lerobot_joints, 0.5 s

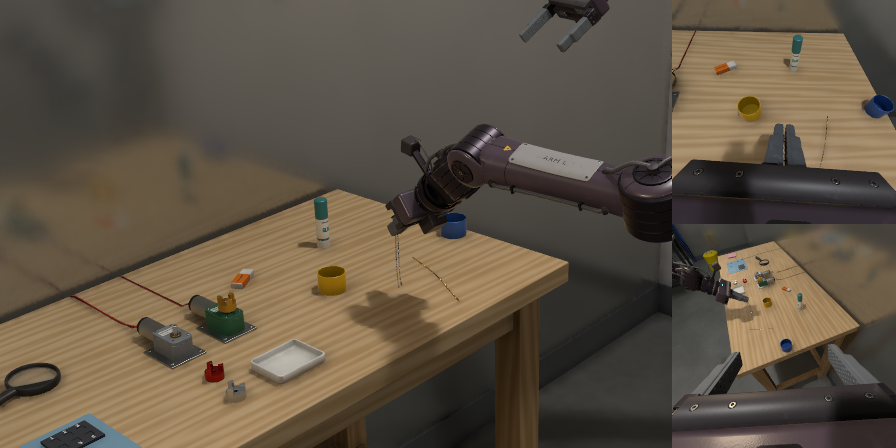R joints 91 127 -66 125 -54 34 -94, 387 -425 1194, 72 39 -57, 45 -89 -4, 110. L joints 71 19 -73 67 -43 -9 -110, 685 -67 975, 46 -60 -66, -80 -60 0, 2. Torso joints 743. Camera 711 1669 1712, 4 -92 -39, -100 -2 -6
{"right_j1.pos": 91.0, "right_j2.pos": 126.8, "right_j3.pos": -65.5, "right_j4.pos": 125.5, "right_j5.pos": -54.1, "right_j6.pos": 34.3, "right_j7.pos": -94.4, "right_grip.pos": 100, "left_j1.pos": 71.1, "left_j2.pos": 18.7, "left_j3.pos": -73.0, "left_j4.pos": 67.3, "left_j5.pos": -43.4, "left_j6.pos": -8.9, "left_j7.pos": -110.1, "left_grip.pos": 2, "t1.pos": 742.6}

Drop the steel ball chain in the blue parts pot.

{"right_j1.pos": 91.0, "right_j2.pos": 126.8, "right_j3.pos": -65.5, "right_j4.pos": 125.5, "right_j5.pos": -54.1, "right_j6.pos": 34.3, "right_j7.pos": -94.5, "right_grip.pos": 100, "left_j1.pos": 72.1, "left_j2.pos": 18.3, "left_j3.pos": -72.5, "left_j4.pos": 68.2, "left_j5.pos": -44.7, "left_j6.pos": -9.6, "left_j7.pos": -108.7, "left_grip.pos": 5, "t1.pos": 742.6}
